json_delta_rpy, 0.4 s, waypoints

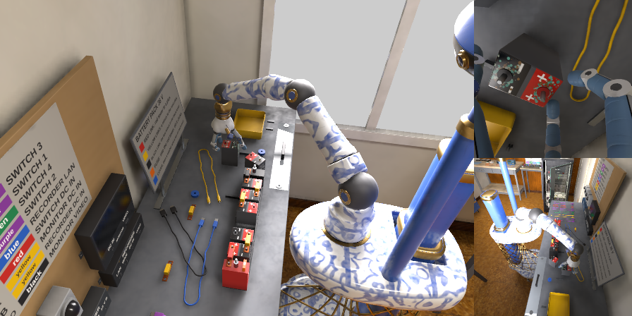R 535 -361 94, 2 -1 -100, 100 0 2, 83, tips 0 -91 143, 25 15 146, -25 14 146. Base. Camera 304 771 1075, 11 -73 -67, -99 -16 2

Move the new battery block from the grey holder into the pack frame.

{"arm": {"position": {"x": -39.4, "y": 15.0, "z": 66.3}, "rotation": {"roll": 0.1, "pitch": 0.6, "yaw": -10.6}, "grip": 0.58, "thumb": {"thumb_x": 0.0, "thumb_y": -0.3, "thumb_z": -0.5}, "index": {"index_x": -0.6, "index_y": -0.5, "index_z": -0.5}, "middle": {"middle_x": 0.8, "middle_y": -0.1, "middle_z": -0.6}}}
